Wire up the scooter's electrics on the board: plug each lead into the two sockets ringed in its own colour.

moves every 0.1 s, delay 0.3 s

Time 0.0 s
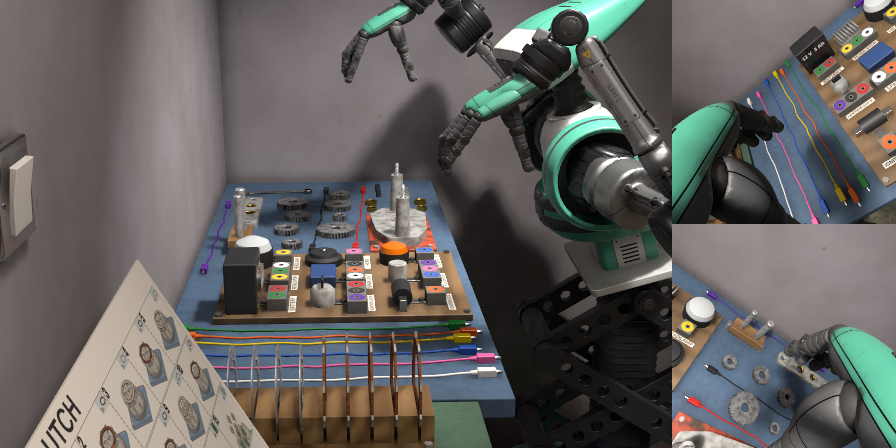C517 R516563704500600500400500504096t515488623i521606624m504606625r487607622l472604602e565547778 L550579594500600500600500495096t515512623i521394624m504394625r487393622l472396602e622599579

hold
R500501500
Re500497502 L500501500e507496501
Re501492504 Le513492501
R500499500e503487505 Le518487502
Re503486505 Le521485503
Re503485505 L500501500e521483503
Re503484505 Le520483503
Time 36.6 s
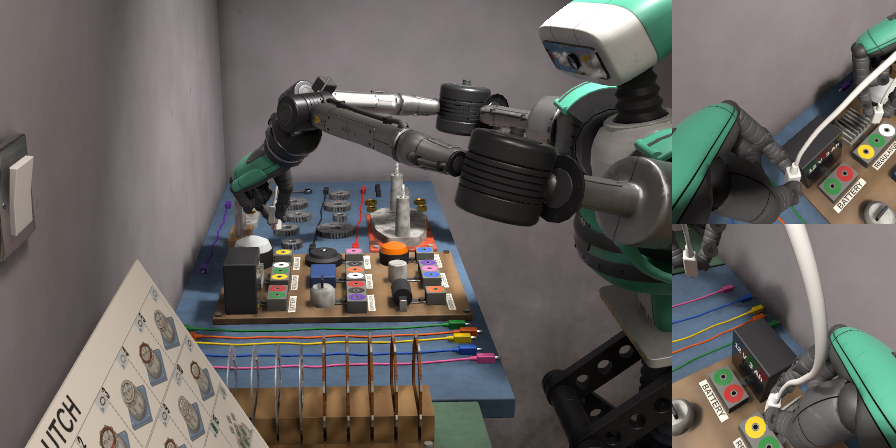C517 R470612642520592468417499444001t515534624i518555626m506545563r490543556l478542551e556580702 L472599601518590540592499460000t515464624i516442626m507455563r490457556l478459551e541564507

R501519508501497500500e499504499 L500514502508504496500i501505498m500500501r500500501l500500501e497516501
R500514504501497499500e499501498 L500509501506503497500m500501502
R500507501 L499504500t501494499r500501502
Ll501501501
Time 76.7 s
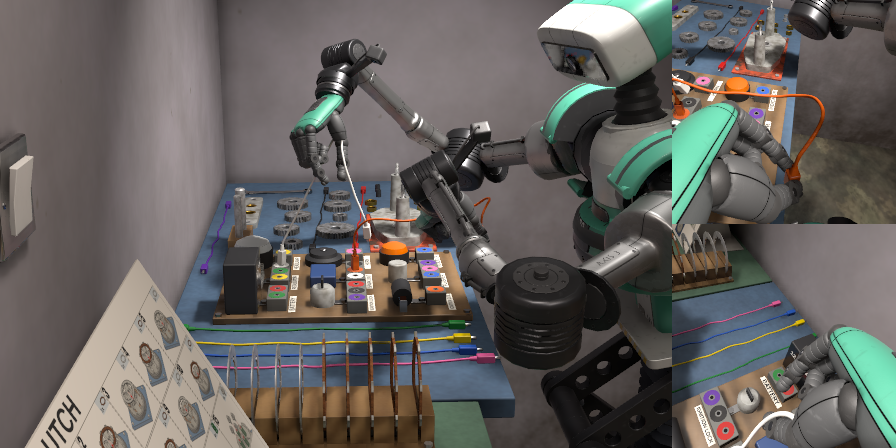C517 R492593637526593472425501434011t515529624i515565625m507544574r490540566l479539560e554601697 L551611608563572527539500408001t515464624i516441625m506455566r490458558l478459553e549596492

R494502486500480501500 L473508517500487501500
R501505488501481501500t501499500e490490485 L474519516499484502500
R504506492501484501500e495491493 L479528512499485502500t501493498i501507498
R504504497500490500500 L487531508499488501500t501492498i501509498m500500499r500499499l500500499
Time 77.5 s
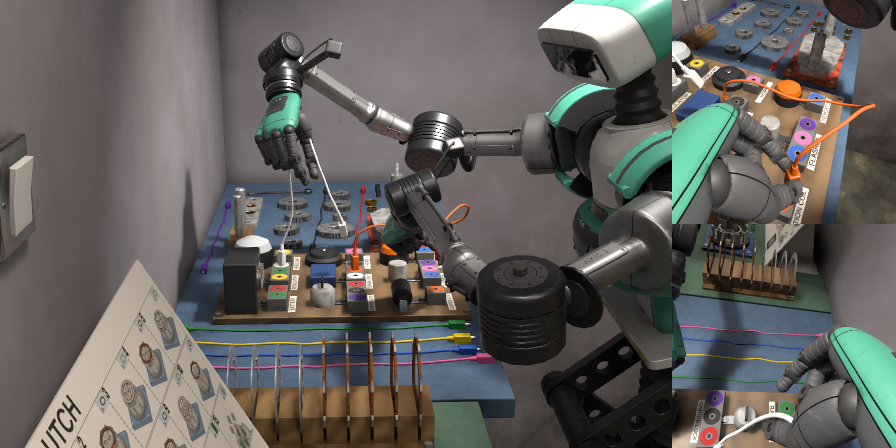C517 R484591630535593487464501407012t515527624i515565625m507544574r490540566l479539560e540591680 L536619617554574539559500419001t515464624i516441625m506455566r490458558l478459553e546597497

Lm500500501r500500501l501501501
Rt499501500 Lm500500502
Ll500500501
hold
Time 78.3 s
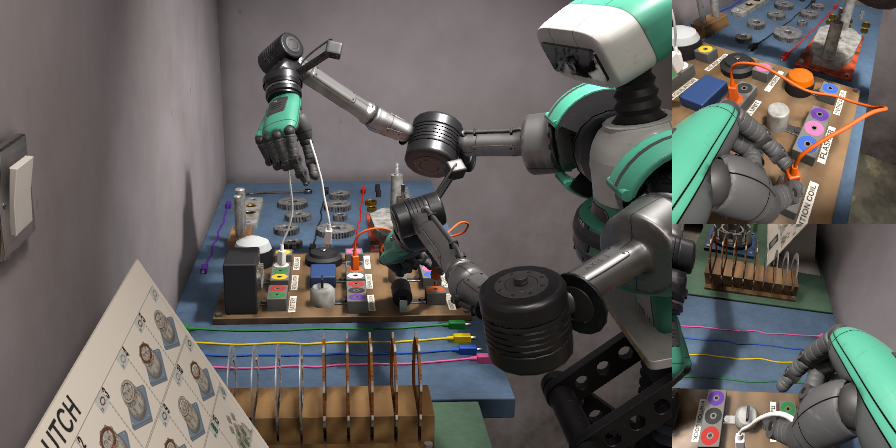C517 R485591630536593488465501406010t515529624i515565625m507544574r490540566l479539560e540591681 L535627618551575542564500423001t515464624i516441625m506455566r490457558l478459553e547600497

L500505499503499499500
L500505499
L500505500
L500506500
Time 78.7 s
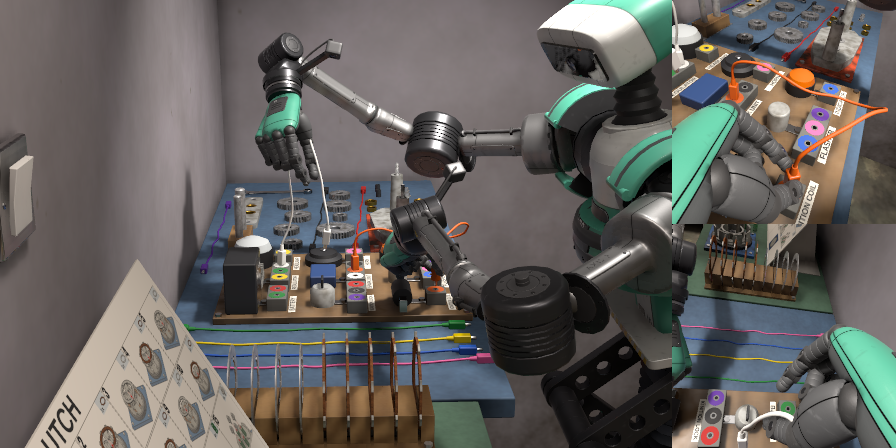C517 R485591630536593488465501406010t515529624i515565625m507544574r490540566l479539560e540591681 L535628618551573544564501424001t515464624i516441625m506455566r490457558l478459553e548600496

L501505500
Lt500493498i501507498
Lt499492498i501509498m500500499
Lt499491497i501510497m500500498r499500499l500500499
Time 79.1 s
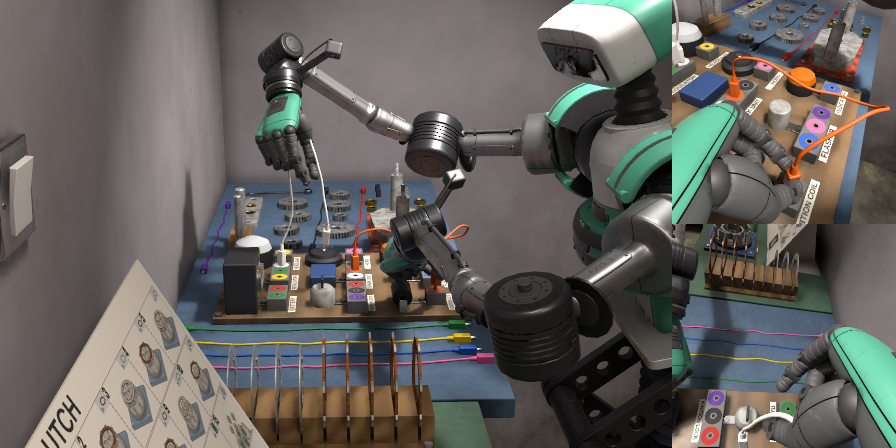C517 R485591630536593488465501406011t515528624i515565625m507544574r490540566l479539560e540591681 L535629617551573546565502424000t516464624i516441625m506455566r490457558l478459553e548601495

Lt499490497i501511496
Rt501500500 L501505500t500482494i503519493
L501509500t502473488i505527487
L501513500499504500500t502472488
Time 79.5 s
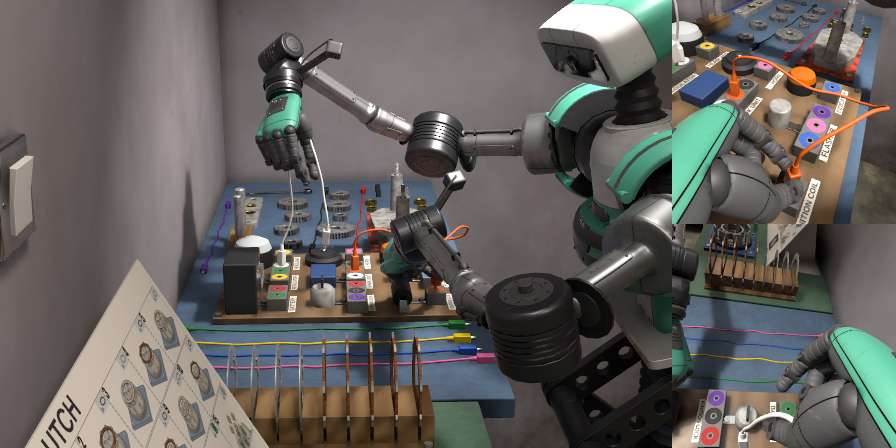C517 R485591630536593488465501406011t515528624i515565625m507544574r490540566l479539560e540591681 L535630617551573546565502424000t516463624i516441625m506455564r490458557l478459552e549601495

L501514500499512500500t501472487i505527486r500499499
R499500500 L500514501499518500500m500500499l500499499
Rt500501500 L500514502499521500500t501472487i504527487
L501515502498521500500
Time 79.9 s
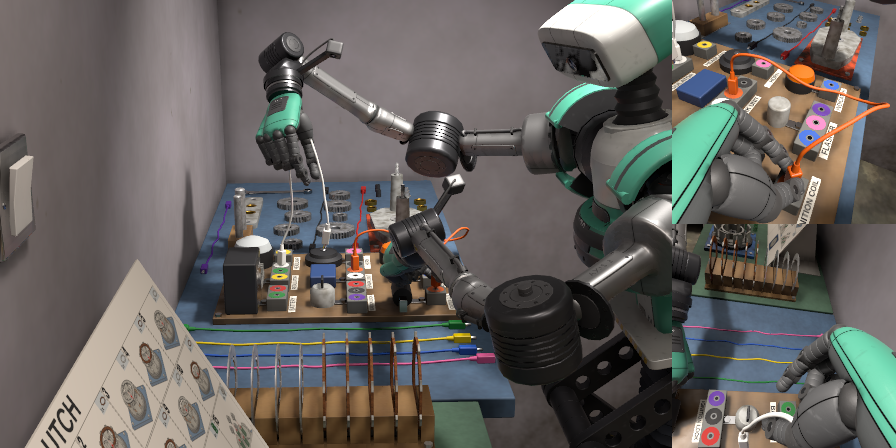C517 R485591629536593488465501406011t515528624i515565625m507544574r490540566l479539560e540591681 L535631617552572545564503423000t518462624i517442625m506455564r489458557l478459552e549602496

L501509503499521500500
L502508501499517499500
hold
Rt500500501
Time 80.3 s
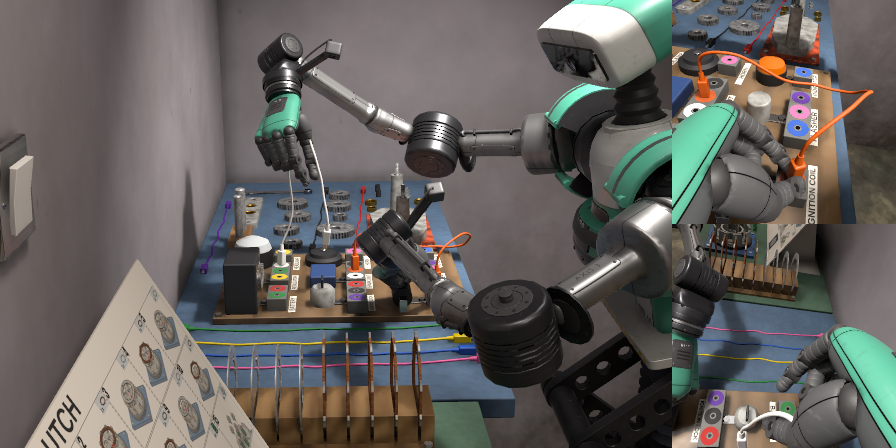C517 R484591630536593488465501406011t515529624i515565625m507544574r490540566l479539560e540591680 L534633618561573531542503409000t519462624i517442625m506455563r490457556l478458551e545606503

L503507499499501500500
Lt498474488
hold
L502506499t498485494i502516494
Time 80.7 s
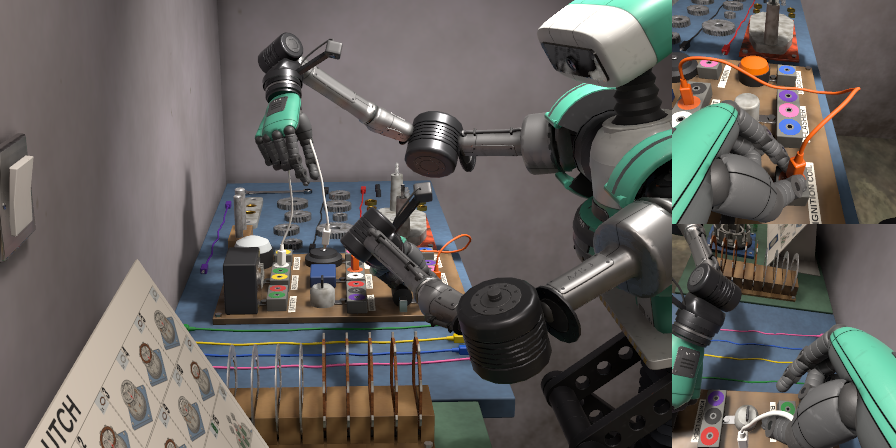C517 R485591630536593488465501406010t515529625i515565625m507544574r490540566l479539560e540591680 L534634618565573522529503404000t521461624i516441625m506455563r490457556l478458551e543607508

Rt499499499 L501503499499500500500t500498500i500502500
L500501499500499500500t500501500i500499500
Lt500501500i501499500
L501498500498499503500t499502499i500499499
L502492501495498509500t500502500i500498500e495482496
L504487502493496515500t497507500i499495500m500501503r500501502l500501501e494473494
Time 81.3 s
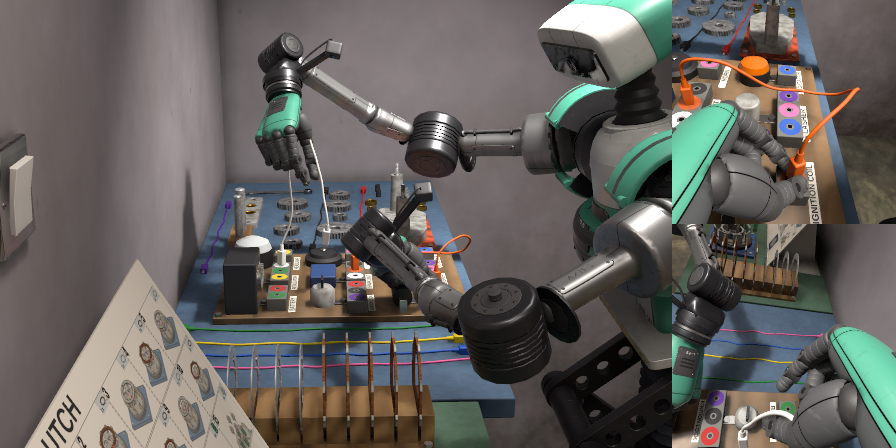C517 R485591630536593488465501406011t515529624i515565625m507544574r490540566l479539560e540591680 L534634618565573522529503404000t521463624i516439626m506455563r490457556l478458551e543607508

L504484503492495518500t496507500m500501507r500502506l501502505e494470495
L504485502492495518500t496505500i499498500m500500505r500501504l501503504e494471498
L504485502492496518500t497502500m500500503r501503504l501501505e494471501
L503488502494496514500i500501500m500500502r500502504e495477502
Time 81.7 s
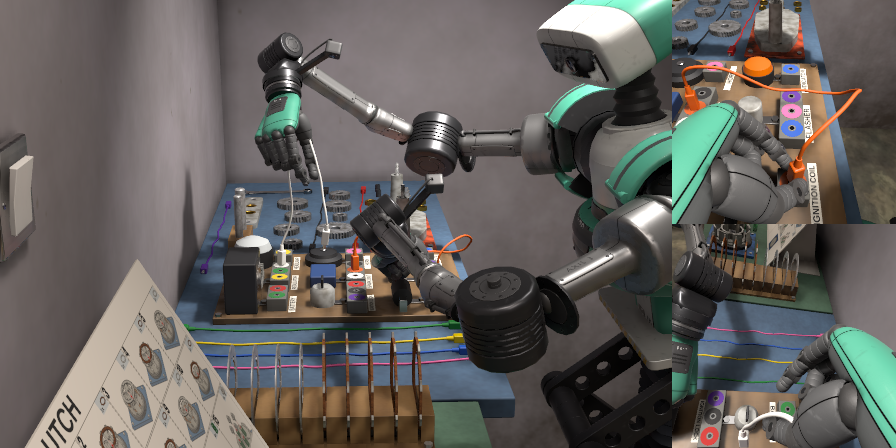C517 R484591629536593488465501406011t515528624i515565625m507544574r490540566l479539560e540591680 L534632618559578521531502405003t521465624i516438625m506456563r490457556l478458551e542602506

L502492502496498508500m500500502l500499503
Rt501500500 Lm500500502r500500502l500500502
Lm500500502r500499502
Lm500500502
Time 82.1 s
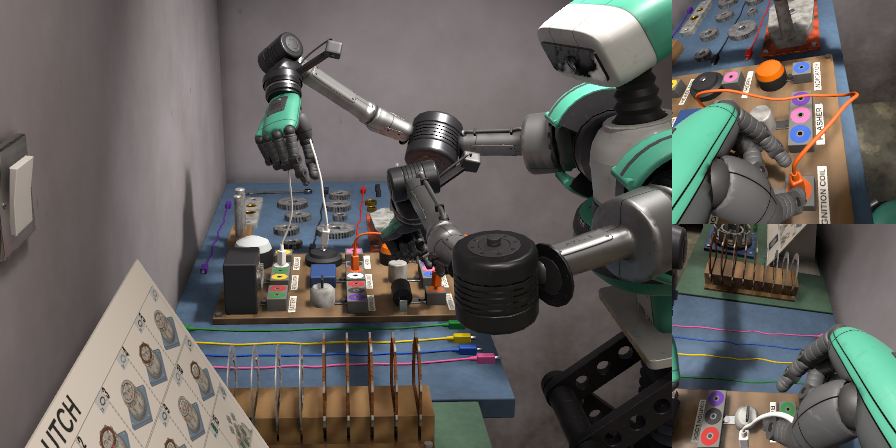C517 R485591629536593488465501406011t515528624i515565625m507544574r490540566l479539560e540591680 L535626619534593514537500407011t516471624i515434625m506457569r490461563l478461557e540591506

L501500500m500500502
L502501500501499500500m500500502
L504502501501497500500i500502500m500500502
Lt499497500i500505500
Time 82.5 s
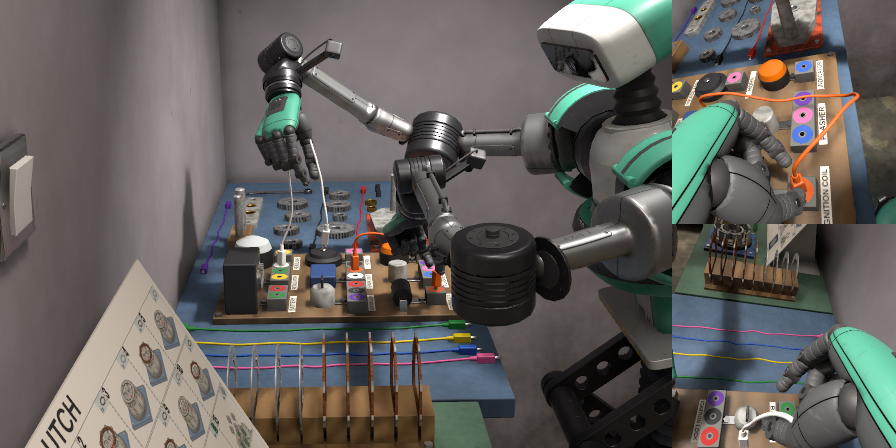C517 R484591629536593488465501406011t515528624i515565625m507544574r490540566l479539560e540591680 L535626619532594513538499407011t516471624i515434625m507457572r490460566l478460559e539590507

Rt500501500
Lt499497500i500505500
Lt500497500i501505500
Lt500497500i500505500
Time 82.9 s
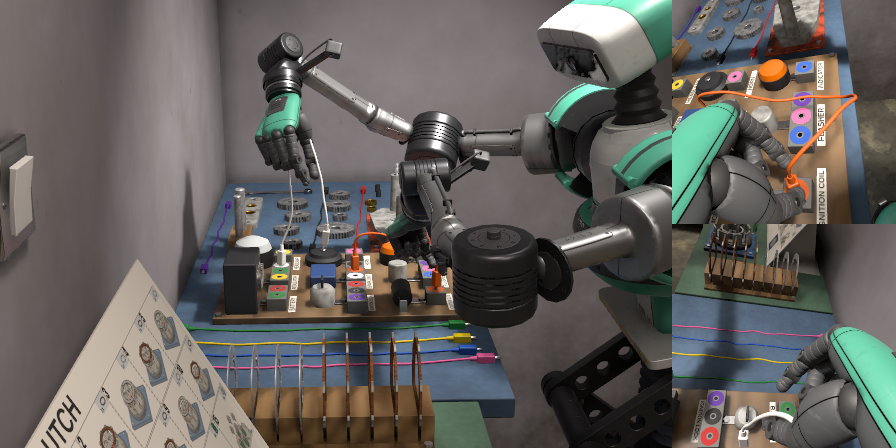C517 R485591629536593488465501406011t515528624i515565625m507544574r490540566l479539560e540591680 L536626619532594514540500408007t515470624i515438625m507457574r490460566l478460559e540590506

Lt500497500i500505500
Lt500497500i501505500
Lt500497501i501505500
Lt500500501i500502499
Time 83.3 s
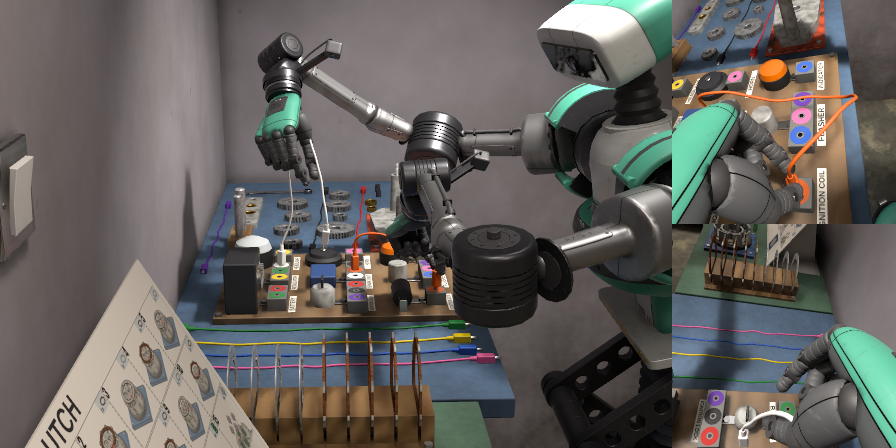C517 R485591629536593488465501406010t515529624i515565625m507544574r490540566l479539560e540591680 L536626619532594514540500408001t515466624i516443626m507457574r490460566l478460559e540590506

Rt499500500 Lt501493498i501509497m500500499r500500499l501500500
Lt502484494i503516493m500500497r500500497l501500498
Rt500499500 Lt503476490i505524489
L499502499m500500497r500500497l501500497
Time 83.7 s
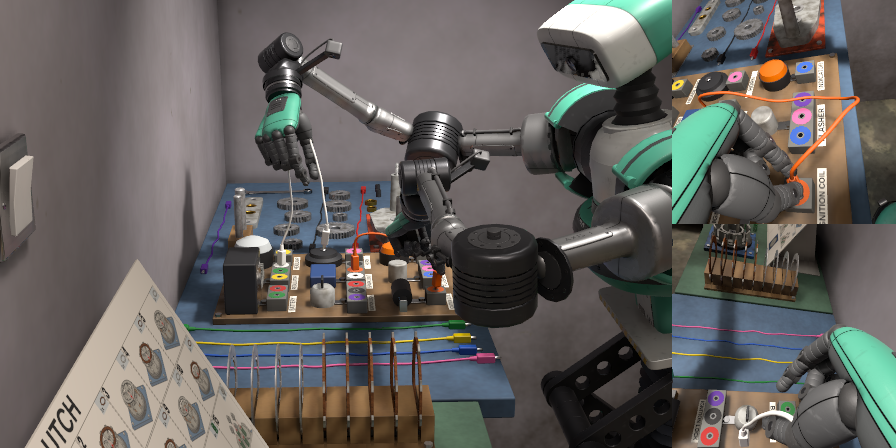C517 R485591629536593488465501406010t515529624i515565625m507544574r490540566l479539560e540591680 L536626619532594514540500408000t515465625i516446626m507457574r490460566l478460559e540590506

L498505498m500500497r500500497
L498508497m500500497l501500498
L498511498499501500500m500500497r500500497l500500498
L499513499499507500500
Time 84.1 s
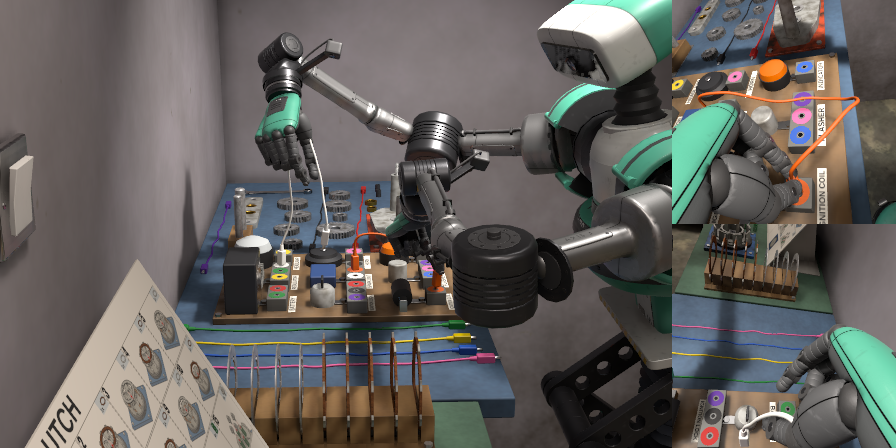C517 R485591629536593488465501406011t515528624i515565625m507544574r490540566l479539560e540591680 L536626619532594514540500408000t515463624i517448625m507457571r490460563l479460557e540590506

Rt500501500 L499514500499514499500m500500497r500499497l500500498
L500515500499519499500
L500516500498521499500m500500497r500499498l500499498
L500514501498521500500
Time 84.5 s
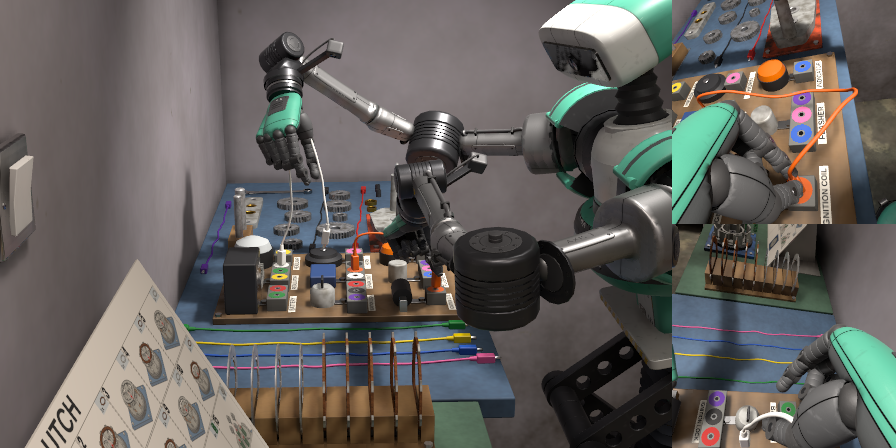C517 R485591629535593488465501406012t515528624i515565625m507544574r490540566l479539560e540591680 L535627619532594514537501407000t515464624i517449625m507457567r490460560l479460554e540591506

L501515500498520500500
L501515498499514500500m500498499r499499499l500499499
hold
hold
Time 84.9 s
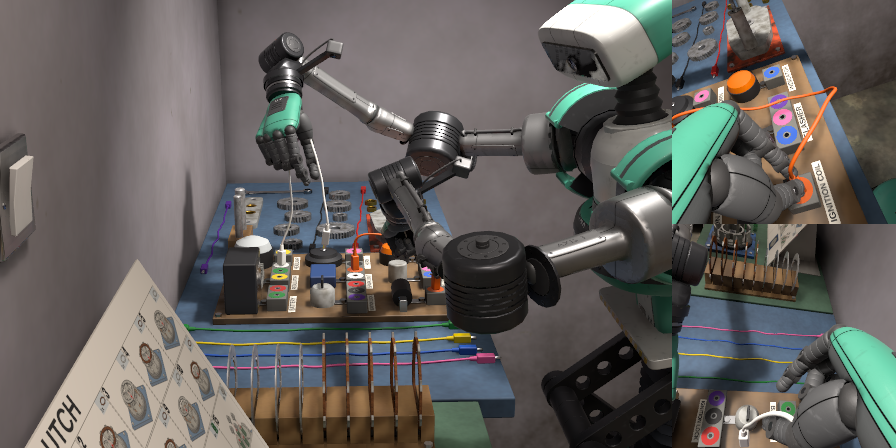C517 R485591630535593488465501406011t515529624i515565625m507544574r490540566l479539560e540591680 L535628619535594504508501400000t517464624i517449625m507457564r490459557l478459552e538594512

Lr500498499
hold
L501512498t499479492i504520491r500499500
L501507499500500500500t498489496i501508496m500501504r500501502l500500502e500499498
L501503499t497502499i499493499m500501508r500501505l501503505
Rt501500500 L501502499t497507500i498486500m500500508r500502506l501502507
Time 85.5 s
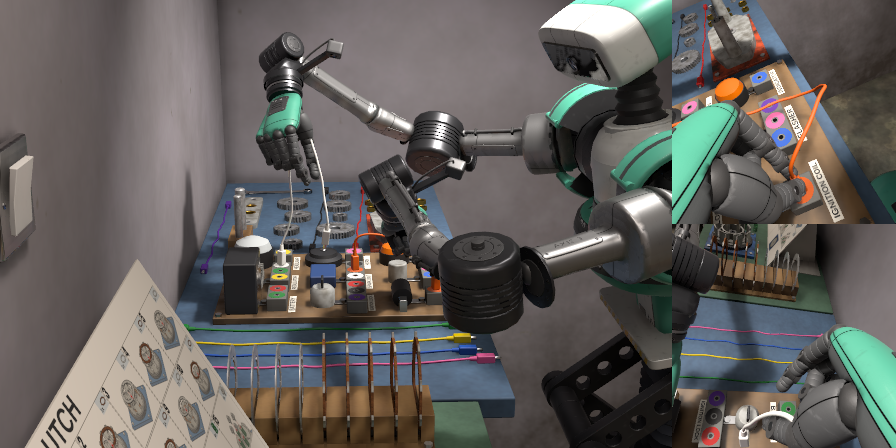C517 R485591629535593488465501406011t515529624i515565625m507544574r490540566l479539560e540591680 L535628619535594501500502400000t518464624i517449625m507455563r490457556l478458551e537595515

L499496500t496508501i498486501m499501507r500501504
L496487500t497508501i499490501l500500504
L492476495500499500500m500500502r500500502l500500502
L489469483500495499500t500501500m500500501
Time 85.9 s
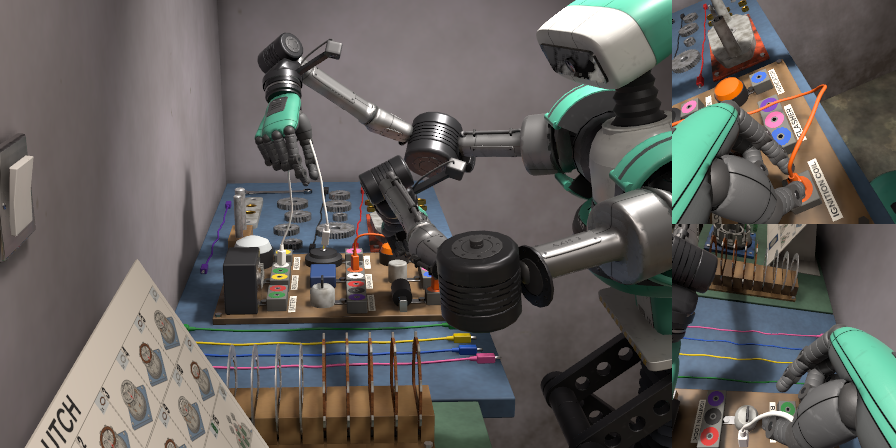C517 R484591629536593488465501406011t515528624i515565625m507544574r490540566l479539560e540591680 L535628619535594502500502400006t516468624i516439625m507456571r490459562l479461557e537595514

L486463472501491498500r500500502
L484459466501488497500r500500502
Rt499500500 L482457464501487496500e513481471
L479455464501485496500r500501501
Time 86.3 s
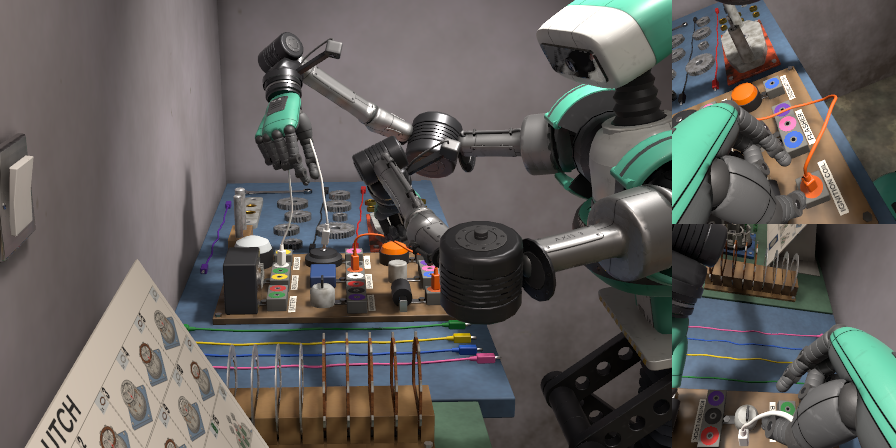C517 R485591630536593487465501406011t516528624i515565625m507544574r490540566l479539560e540591680 L532620617535594502502501400014t514474625i515433625m506456574r490459564l478461559e537591513

L477457465501483496500
L475461469501481496500
L475467474502481495500
L476474481502480495500
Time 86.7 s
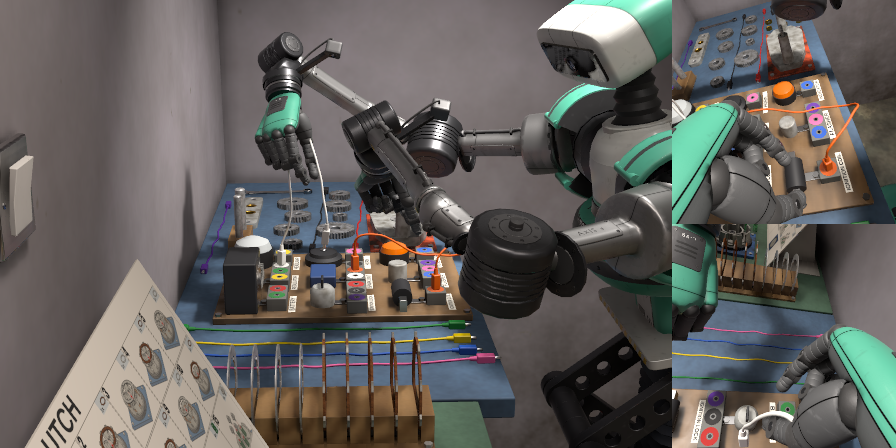C517 R485591629536593487465501406011t515528624i515565625m507544574r490540566l479539560e540591680 L525603603538592511521503402013t515473625i515433625m506456575r490459566l478461560e542585501

L477481488503480496500
L477488494503480497500
L479496499503480497500e506495493
L480502504503480497500e504494496
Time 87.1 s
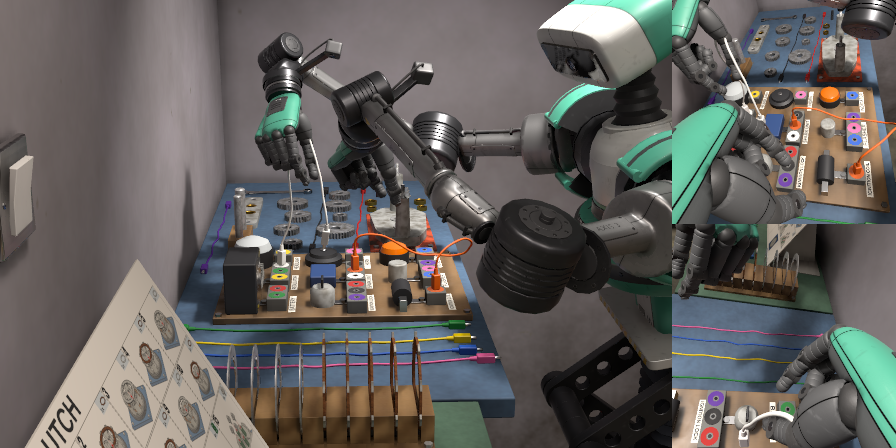C517 R484591629536593488465501406011t515528624i515565625m507544574r490540566l479539560e540591680 L513589592539589525550503413013t515473625i515433625m506456575r490460566l478461560e547580494

Rt501499500 L481507509504480497500
L482511513504480497500
L484516516504480498500
L486519519504480499500
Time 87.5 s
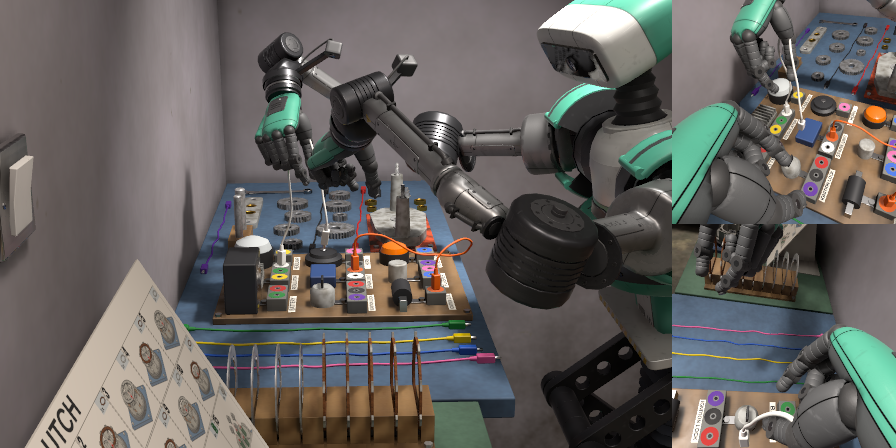C517 R485591629536593488465501406011t515528624i515565625m507544574r490540566l479539560e540591680 L506587593535586538569504428013t515473625i515433625m506456575r490460566l478461560e549578491

Rt500501500 L487523522504479499500
L489525524504479498500
L491527526505479499500
L493528526505479500500
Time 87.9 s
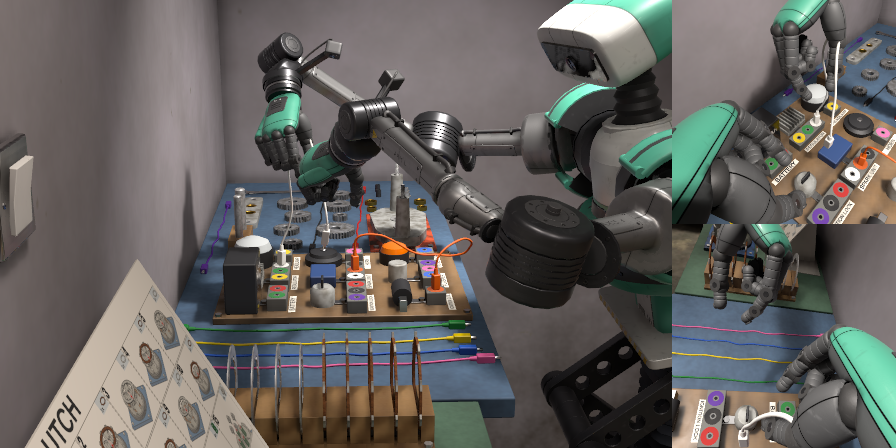C517 R484591629536593488465501406012t515527624i515565625m507544574r490540566l479539560e540591680 L498594600524582552588504453013t515473625i515433625m506456575r490460566l478461560e549578492

L495528526505480500500e488507517
L497525524505482500500
L498522520504484500500
Rt499500500 L499518516503486500500
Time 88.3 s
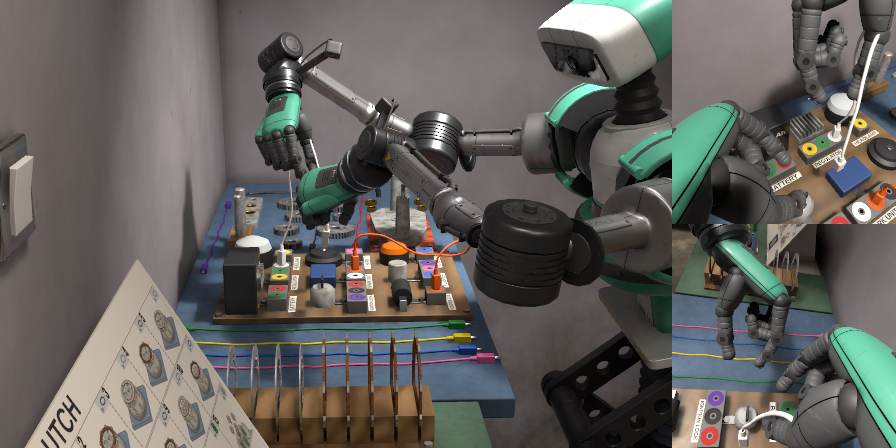C517 R484591629536593488465501406011t515528624i515565625m507544574r490540566l479539560e540591680 L494604611509578562598505480013t515473625i515433625m506456575r490460566l478461560e545580496

L500513512503489501500
L500509508502493501500
L500506504501495500500
L500502502
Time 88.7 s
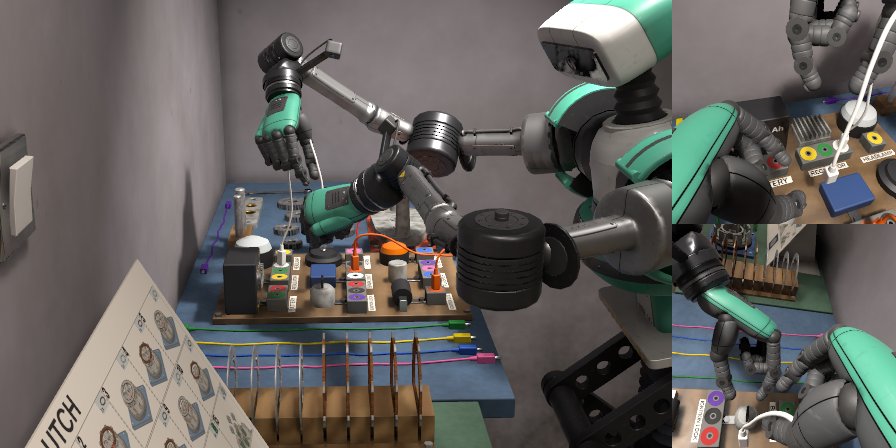C517 R484591629536593488465501406011t515528624i515565625m507544574r490540566l479539560e540591680 L492613619495575566600505501013t515473625i515433625m506456575r490460566l478461560e540584504

hold
hold
hold
Rt501500500 L500500506499500499500
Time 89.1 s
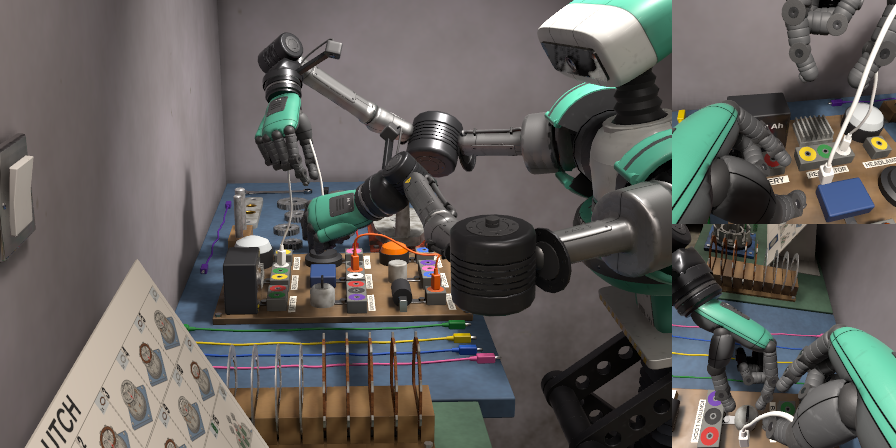C517 R485591629536593488465501406011t515528624i515565625m507544574r490540566l479539560e540591680 L492615620491574567600505507013t515473625i515433625m506456575r490460566l478461560e539587507

L499501512497499498500
L499501517496499497500e491492520
L499501517496499497500
L500501516496499498500
L500502514496499498500
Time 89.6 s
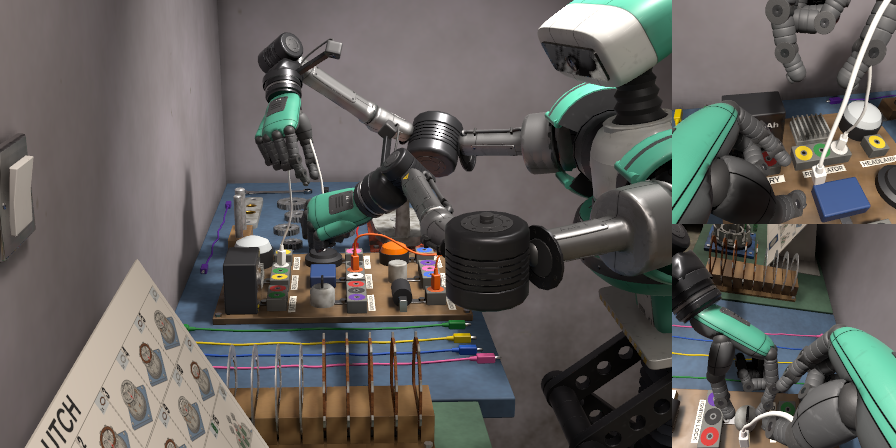C517 R485591629536593488465501406011t515528624i515565625m507544574r490540566l479539560e540591680 L492615623492576565600504508013t515473625i515433625m506456575r490460566l478461560e538587509

L500501509
L500500504
hold
Lt500496500i500503500
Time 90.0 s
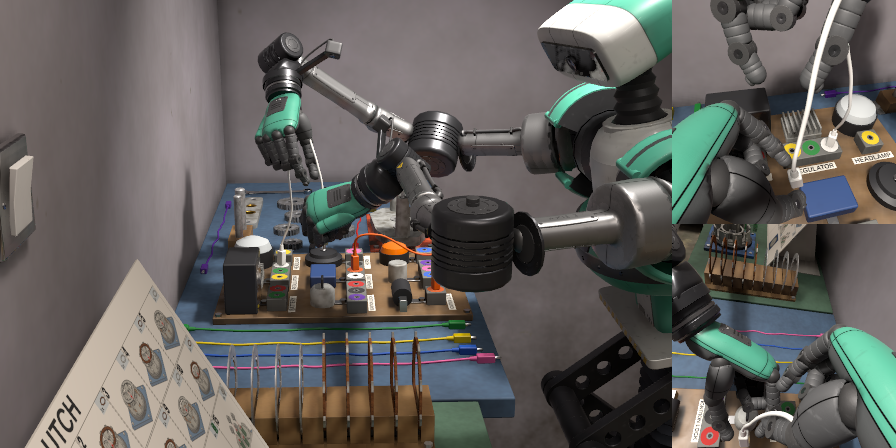C517 R485591629536593488465501406011t515528624i515565625m507544574r490540566l479539560e540591680 L492616629494579561600501508013t515473625i515433625m506456575r490460566l478461560e535584518

Lt500494500i500505500
Li500505500
Lt500495500i500505500
Rt499500500 Lt500495500i500505500
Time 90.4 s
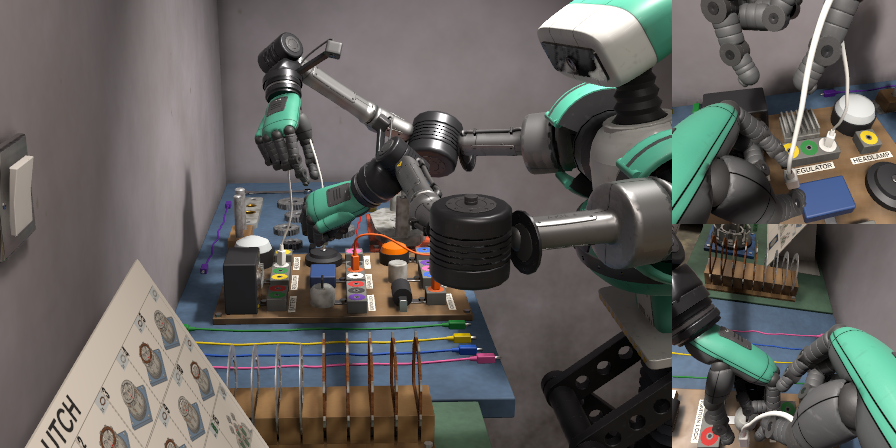C517 R485591629536593488465501406011t515528624i515565625m507544574r490540566l479539560e540591680 L492616630494579561600501509010t515471625i515434625m506457575r490460566l478461560e534584519

Lt500495500i500505500
Lt500499500
Lt501495498i501506498m500500499
Lt501490496i502510496m500500497r500500498l501500498
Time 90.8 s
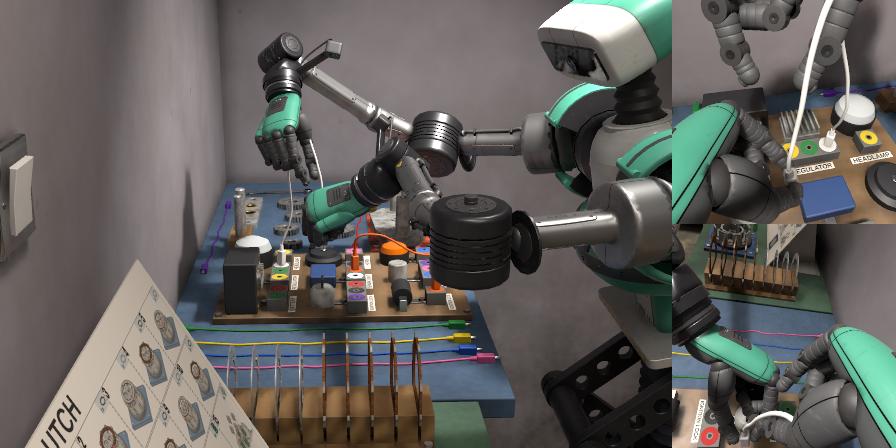C517 R485591629536593488465501406011t515528624i515565625m507544574r490540566l479539560e540591680 L492616630494579561600501509002t515465625i515440626m506457575r490460566l478461560e534584519

Rt501501500 Lt501486495i502512495r500500497
Lm500500497r500500497l501500497
Li502512496m500500497r500500497
Lm500500497r500500497l501500498
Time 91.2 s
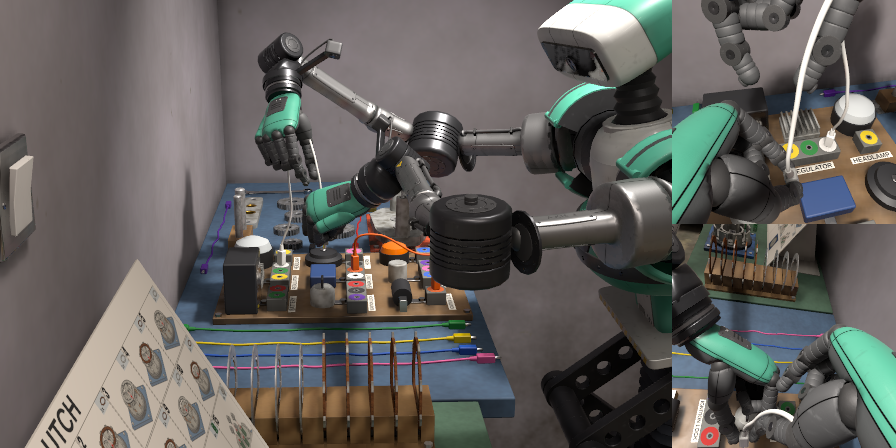C517 R485591629536593488465501406011t514528624i515565625m507544574r490540566l479539560e540591680 L492616630494579561600501509000t515464624i516442625m506456573r490460565l479461558e534584519

Lm500500497r500500497l500500498
Rt500499500
Lm500500497r500499497l500500498
R498500501500503500500
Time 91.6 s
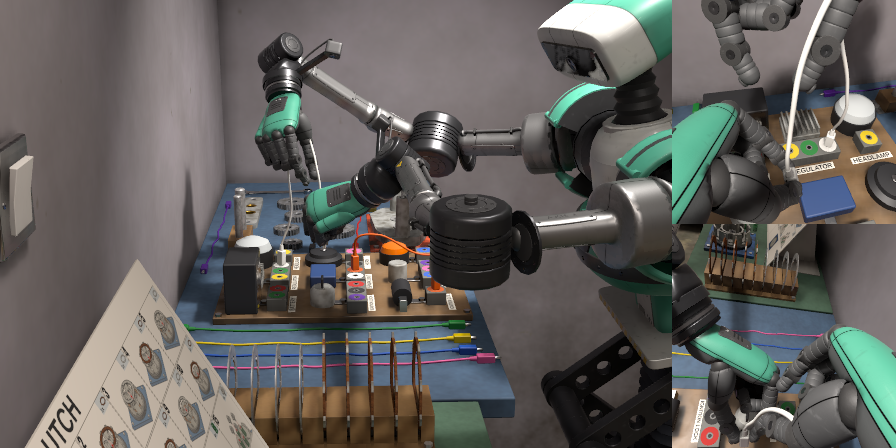C517 R485591629536593488465501406010t515529624i515565625m507544574r490540566l479539560e540591680 L492616630494579561600501509000t515464624i516442625m506456569r490460561l479461556e534584519

R494502503500508500500 Lm500500497r500499498l500499498
R488505506500513500500
R480509509500517500500 Lm500499497r500499499
R478510510500520500500 Lt502487496l500499499
R482509508500520500500
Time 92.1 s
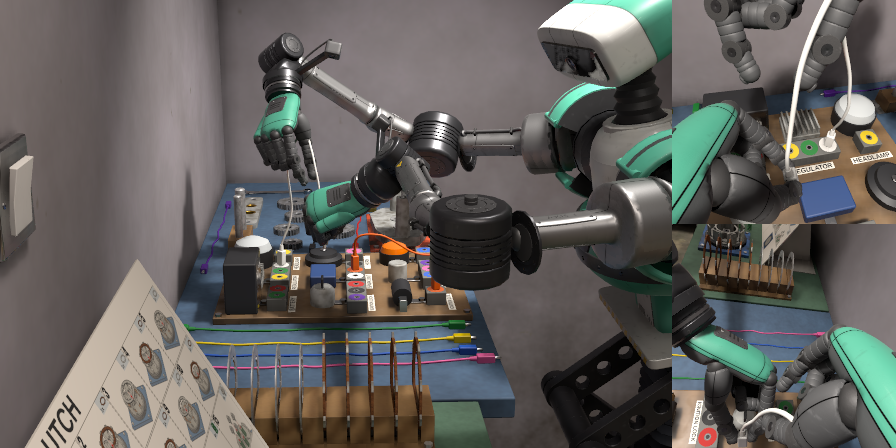C517 R483591630535593486461501408011t515528624i515565625m507544574r490540566l479539560e541591681 L492616630494579561600501509000t515464624i516442625m506456566r490459558l479460553e534584519

R484508508500520501500 Lr499499499l500499499
R480511510500520501500
R479512511500520501500
R483511508501520500500
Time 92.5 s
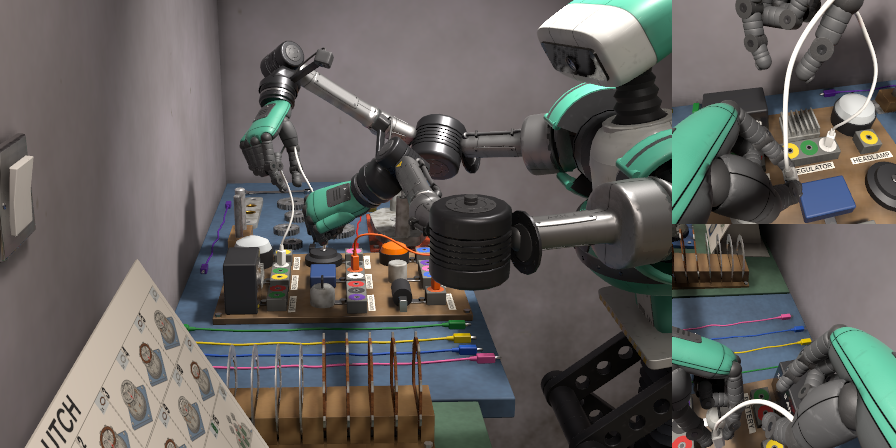C517 R476595633531593478439501421011t515528624i515565625m507544574r490540566l479539560e543593684 L492616630494579561600501509000t515464624i516442625m506455563r490458557l478459552e534584519

R485510506501520501500
R483514507502520501500
R483515507502520502500
R486512505502520501500t500501500e506503508
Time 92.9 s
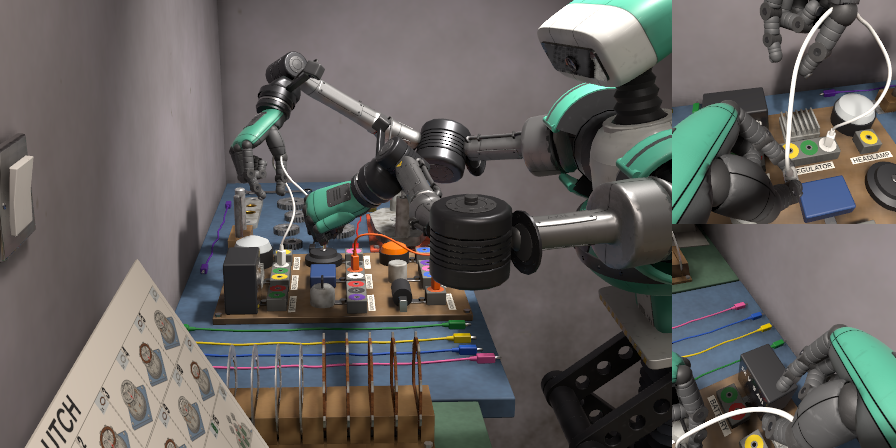C517 R468599636524593471422501438011t515528624i515565625m507544574r490540566l479539560e545596687 L492616630494579561600501509000t515463624i516442625m506455563r490458556l478458551e534584519

R488511504502520501500
R487512503502520501500
R487514502502518501500
R488513502502516501500
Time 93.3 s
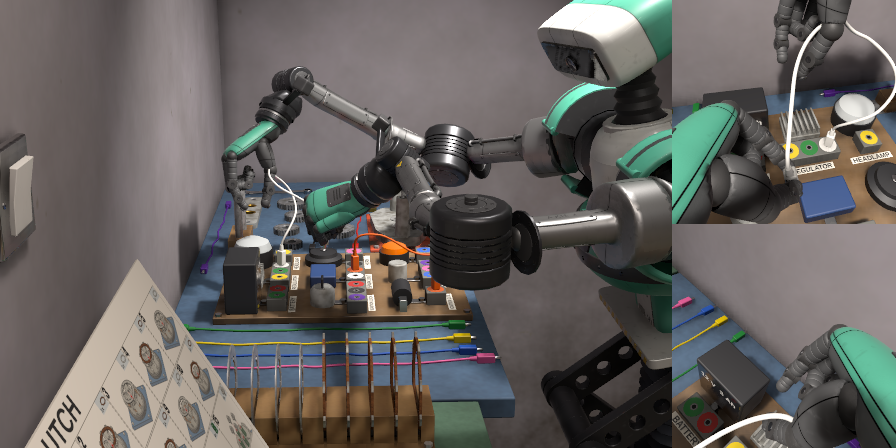C517 R461605639514594468407501462011t515528624i515565625m507544574r490540566l479539560e547598690 L492616630494579561600501509000t516463624i516442625m506455563r490458556l478458551e534584519

R491510502502513500500
R495506501501511500500
R498502500501507500500 Lt500489496i502513495r500499500
Rt500499500
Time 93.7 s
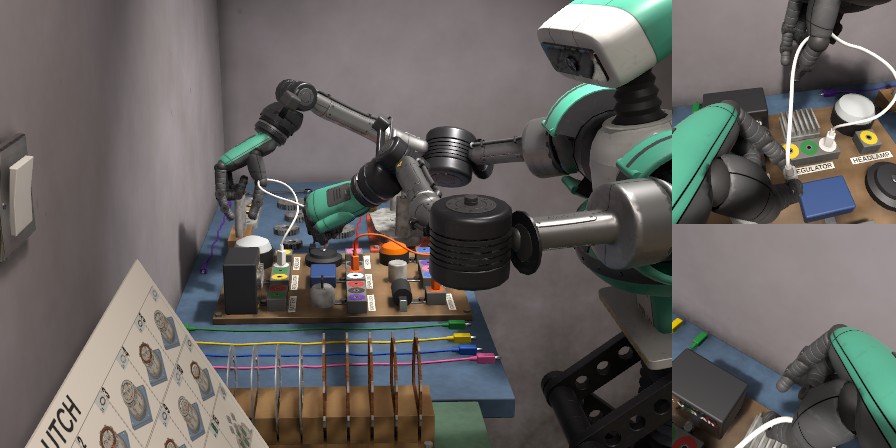C517 R455610640503595469400500490010t515529624i515565625m507544574r490540566l479539560e548599691 L492616630494579561600501509000t516463624i516441626m506455563r490458556l478458551e534584519

hold
hold
hold
hold
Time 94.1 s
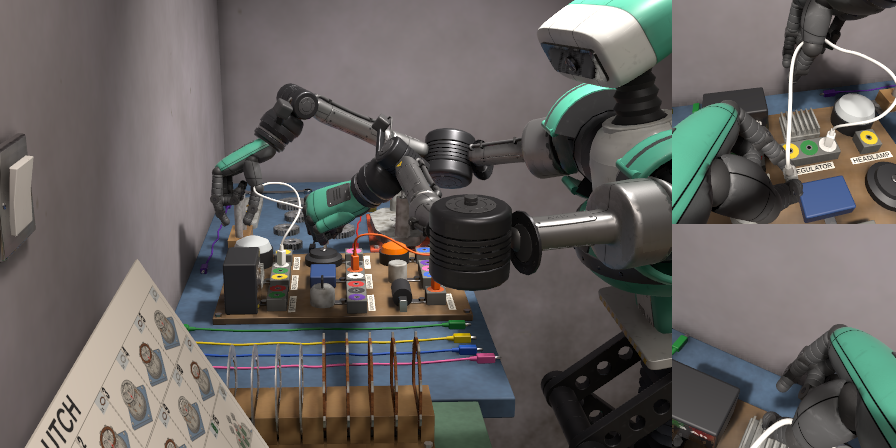C517 R454612641500595470400500501011t515529624i515565625m507544574r490540566l479539560e548600690 L492616630494579561600501509000t516463624i516441625m506455563r490457556l478458551e534584519

R501500500
Rt500501500
R501500501
hold
hold
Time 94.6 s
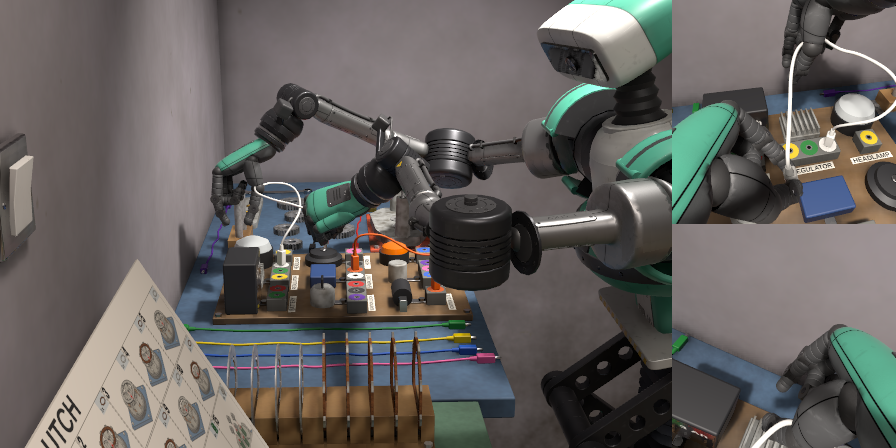C517 R454612641500595470400500501011t515528624i515565625m507544574r490540566l479539560e548600690 L492616630494579561600501509000t516463624i516442625m506455563r490457556l478458551e534584519

hold
R499502500t500505500i500496500
R497505500
Rt500505500i500496500
Rt500505500i501496500
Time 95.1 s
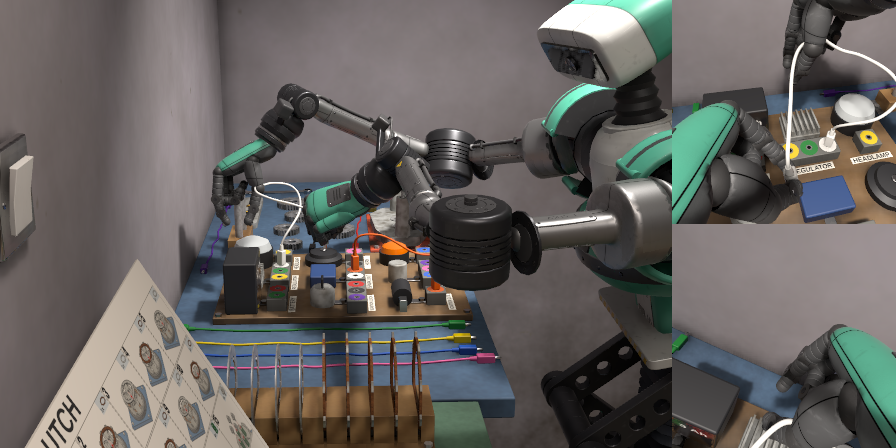C517 R454612641500595470400500501010t515529624i515565625m507544574r490540566l479539560e548600691 L492616630494579561600501509000t516463624i516442625m506455563r490457556l478458551e534584519

Rt500504500i501496500
Rt500504500i501495500
Rt500504500i500496500
R500500500t500504500i500496500
